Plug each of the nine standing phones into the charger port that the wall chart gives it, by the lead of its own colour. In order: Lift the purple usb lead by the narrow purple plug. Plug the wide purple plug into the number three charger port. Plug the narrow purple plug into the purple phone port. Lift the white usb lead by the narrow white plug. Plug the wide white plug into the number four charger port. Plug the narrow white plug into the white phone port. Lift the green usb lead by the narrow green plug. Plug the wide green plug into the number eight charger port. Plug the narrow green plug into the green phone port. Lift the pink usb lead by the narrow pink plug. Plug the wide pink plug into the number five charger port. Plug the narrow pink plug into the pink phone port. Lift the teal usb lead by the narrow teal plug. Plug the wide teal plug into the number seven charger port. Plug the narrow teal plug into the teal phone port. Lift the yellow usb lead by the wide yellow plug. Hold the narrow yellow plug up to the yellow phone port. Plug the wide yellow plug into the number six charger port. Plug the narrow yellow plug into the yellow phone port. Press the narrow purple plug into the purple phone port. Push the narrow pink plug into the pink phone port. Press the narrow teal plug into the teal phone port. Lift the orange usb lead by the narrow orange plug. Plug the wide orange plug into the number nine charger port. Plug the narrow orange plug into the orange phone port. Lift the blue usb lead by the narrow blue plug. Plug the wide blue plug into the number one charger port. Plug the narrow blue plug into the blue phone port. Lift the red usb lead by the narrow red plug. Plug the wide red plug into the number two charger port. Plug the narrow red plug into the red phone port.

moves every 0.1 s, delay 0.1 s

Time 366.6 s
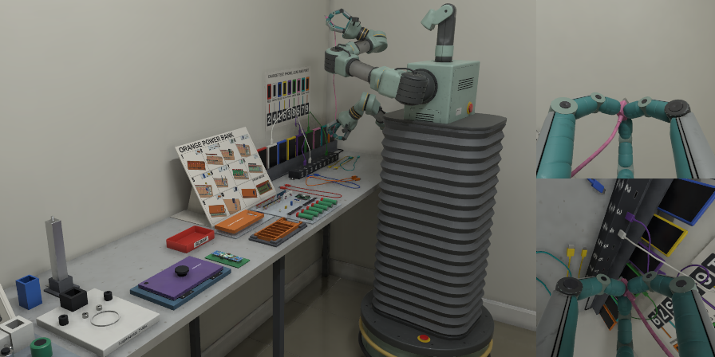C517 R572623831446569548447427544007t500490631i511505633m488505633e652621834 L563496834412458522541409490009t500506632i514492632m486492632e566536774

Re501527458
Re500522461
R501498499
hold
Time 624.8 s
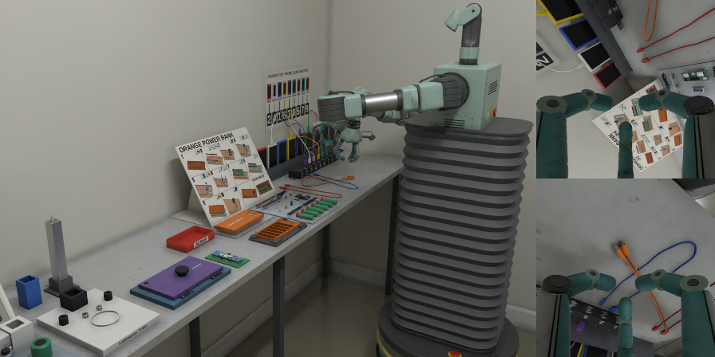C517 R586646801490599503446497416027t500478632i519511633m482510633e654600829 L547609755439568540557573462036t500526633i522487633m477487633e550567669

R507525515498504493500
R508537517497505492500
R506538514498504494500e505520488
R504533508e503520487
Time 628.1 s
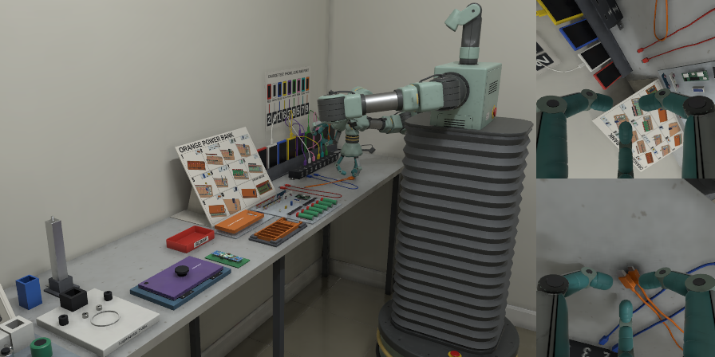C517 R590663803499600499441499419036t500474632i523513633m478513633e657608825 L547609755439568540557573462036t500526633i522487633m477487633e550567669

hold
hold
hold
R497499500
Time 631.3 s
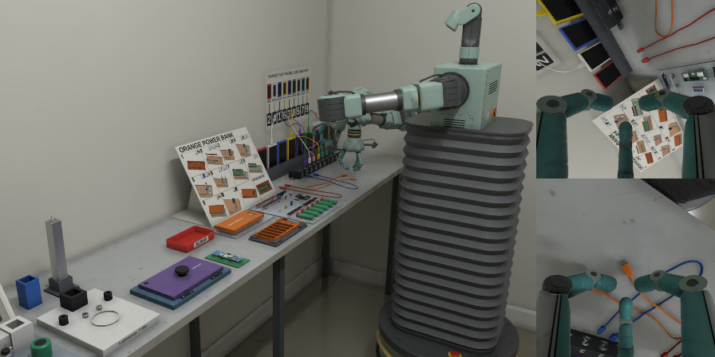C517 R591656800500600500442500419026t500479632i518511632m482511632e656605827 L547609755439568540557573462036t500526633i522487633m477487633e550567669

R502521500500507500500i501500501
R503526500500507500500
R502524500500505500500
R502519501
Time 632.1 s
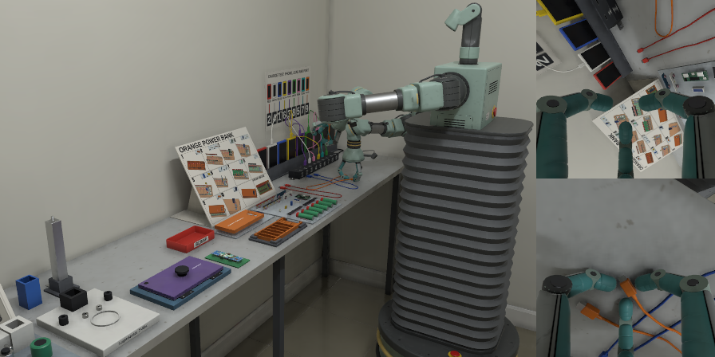C517 R591668800500600500436500424027t500479632i518511632m481511632e658612823 L547609755439568540557573462036t500526633i522487633m477487633e550567669

Rt500504500i496498500m503498500
Rt500505500m504498500
Ri496498500
Rt500504500i496498500m504498500
Rt500501500i496498500m504498500
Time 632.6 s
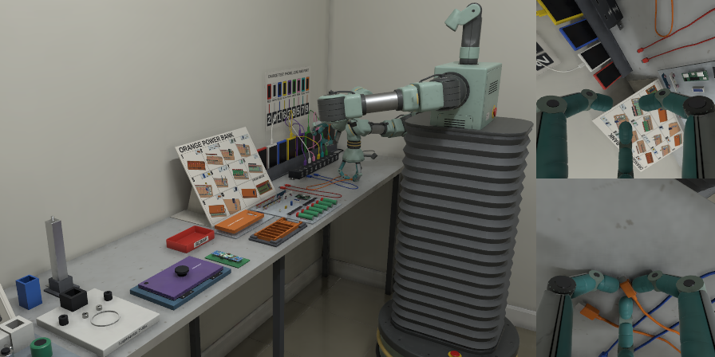C517 R591669800500600500436500424019t500483632i515509632m485509632e658612823 L547609755439568540557573462036t500526633i522487633m477487633e550567669

Rt500498500i501500500m504497500
Rt500501499i497498498m502498498
Rt500506496i492495494m507496494
Rt500509495i488493492m510494492
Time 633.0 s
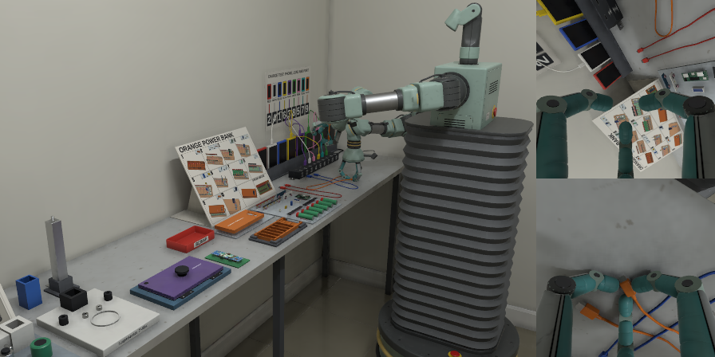C517 R591669800500600500436500424017t500483632i515508632m487507632e658612823 L547609755439568540557573462036t500526633i522487633m477487633e550567669

Rt500506497i491495494m508496495
Rm507498497
hold
Rm507500497
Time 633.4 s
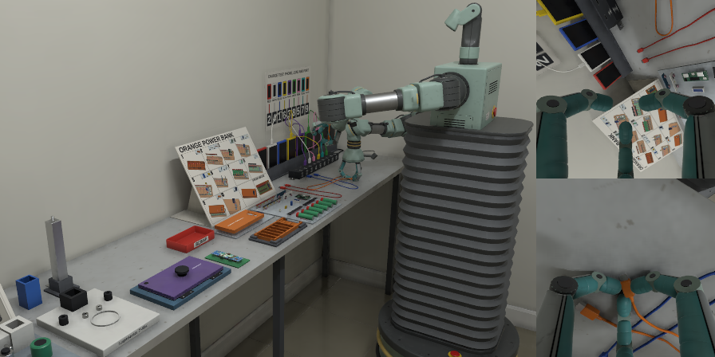C517 R591669800500600500436500424013t500485631i513507631m487505631e658612823 L547609755439568540557573462036t500526633i522487633m477487633e550567669

Rt500504497
hold
hold
Rt500506497i490495495m508497496
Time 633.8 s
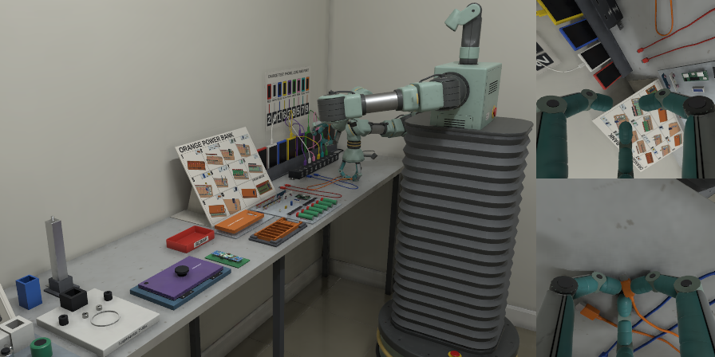C517 R591669800500600500436500424013t500486631i514507631m488505631e658612823 L547609755439568540557573462036t500526633i522487633m477487633e550567669

R501493500501498501500
R502485500503494504500
R500472499505488507500i490494494m509498495
R498460496508482511500m509498495e501490510
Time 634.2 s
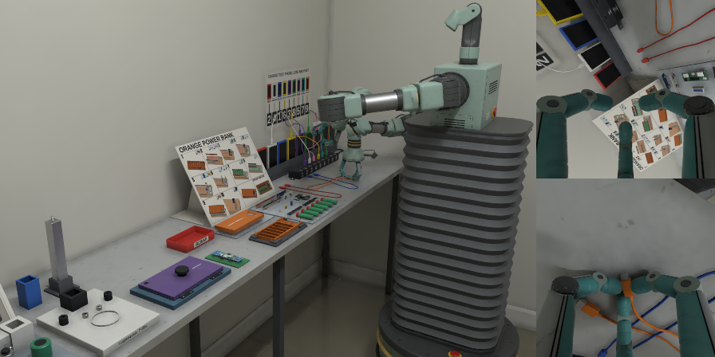C517 R591666800497600502439500421012t500487631i513508632m488504631e659610825 L547609755439568540557573462036t500526633i522487633m477487633e550567669

R493451493511478512500e496486509
R488449491513477513500e489484506
R483450489514477512500e483482502
R480452487515478511500e479482499
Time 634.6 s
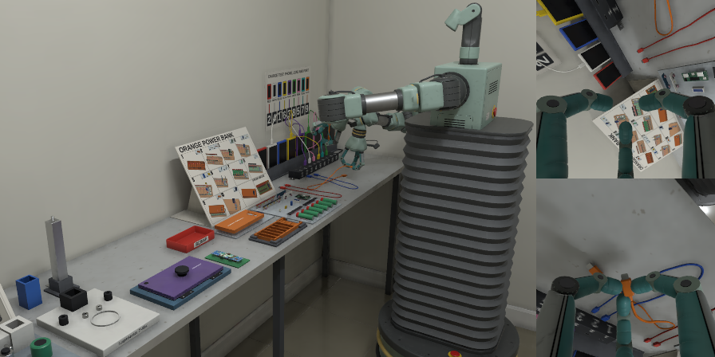C517 R588650798481597512461504408011t500487631i513508632m488504631e657605828 L547609755439568540557573462036t500526633i522487633m477487633e550567669

R479452486516478510500e476481496
R479453486517478510500
R480452487518479509500
R482451488519479509500
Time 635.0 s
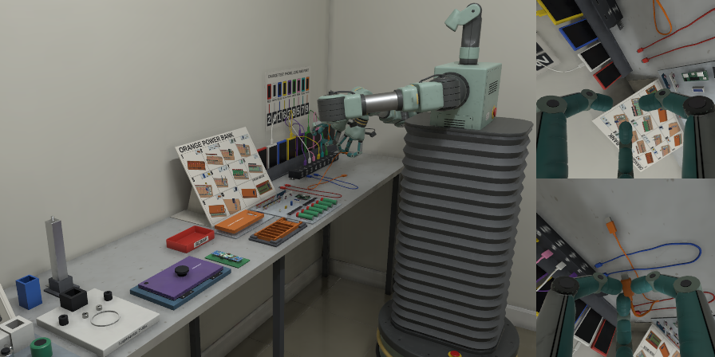C517 R580633794465590524485520403011t500487631i513508632m488504631e648598826 L547609755439568540557573462036t500526633i522487633m477487633e550567669

R483450490520480508500
R484450490521480508500e479476494
R484450491522481507500e480476493
R484450491523481507500e481477492
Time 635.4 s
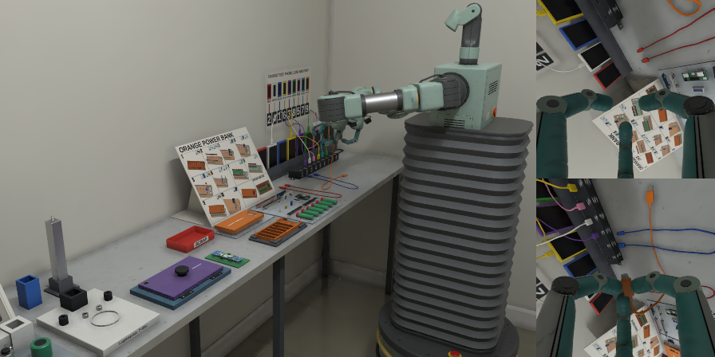C517 R573616791449579534506543410011t500487631i514508632m488504631e640588825 L547609755439568540557573462036t500526633i522487633m477487633e550567669

R484449491524482506500e481474492
R484450491524483505500e482474492
R485449492525485505500e483465495
R487449493527485505500t500506496i488493493m509498495e485457497
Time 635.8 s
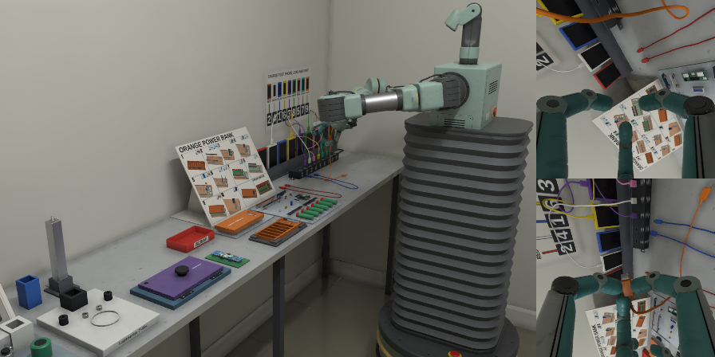C517 R566598788436564542520567429011t500487631i514508632m488504631e634578823 L547609755439568540557573462036t500526633i522487633m477487633e550567669

R489449494528486505500t500507496i487493492m510497494e487458496
R492448495529487504500t500506496i488493493m509498495e490466495
R495448497530488504500t500507496i487493492m511497494e493471495
R498446500532489504500t500506497i489493494m509498496
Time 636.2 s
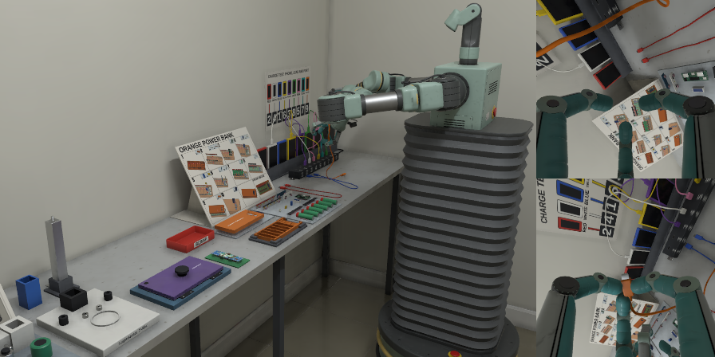C517 R561580786425545549526588460011t500487632i513508632m488503631e630564821 L547609755439568540557573462036t500526633i522487633m477487633e550567669

R500447502535491503500t500506496i488493493m510498495
R502447504538492503500t500507495i487492491m511497493
R503448504539494503500t500506496i488493493m510498495
R505447505539496503500i488493492m510498494
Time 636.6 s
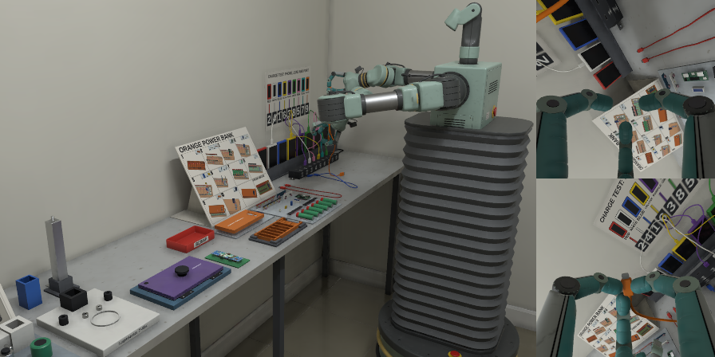C517 R560561787418519554525597504011t500487632i513508633m488503631e630552822 L547609755439568540557573462036t500526633i522487633m477487633e550567669

R505447505534498503500i488493493
R504446505526499502500t500507496
R501446502517500501500t500506496
R499446499
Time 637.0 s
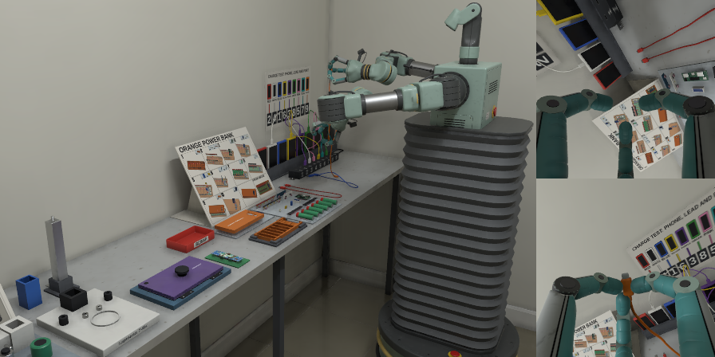C517 R560542789417496555523589541011t500487632i513508633m488503631e633537822 L547609755439568540557573462036t500526633i522487633m477487633e550567669

R496446495t500506496
R494447490
R493452488
R493461489
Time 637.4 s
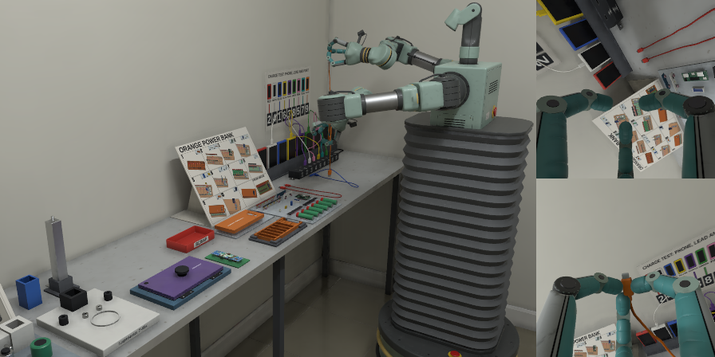C517 R558524787417493555523586545011t500487632i513508633m488503631e634523818 L547609755439568540557573462036t500526633i522487633m477487633e550567669

R496473492
R499486496
hold
hold
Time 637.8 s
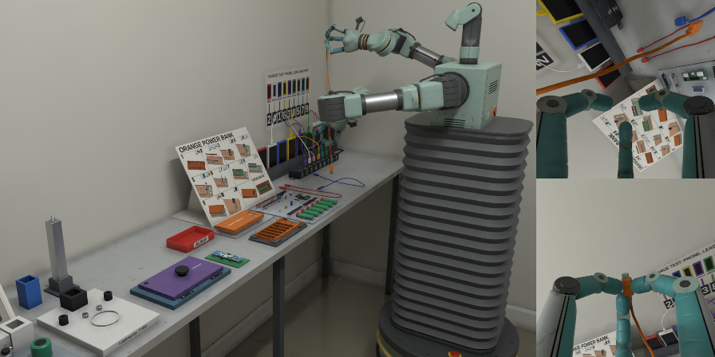C517 R556515785417494555523586545011t500487632i513508633m488503631e634519816 L547609754439568540557573462036t500526633i522487633m477487633e550567669

hold
hold
hold
hold
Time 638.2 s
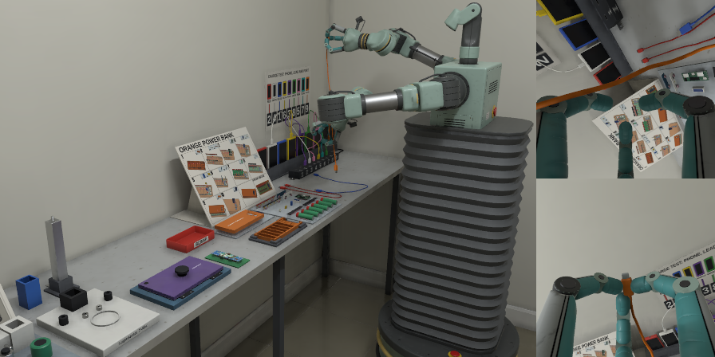C517 R556515785417493555523587545011t500487632i513508633m488503631e634519816 L547609755439568540557573462036t500526633i522487633m477487633e550567669

R503499500
hold
hold
hold
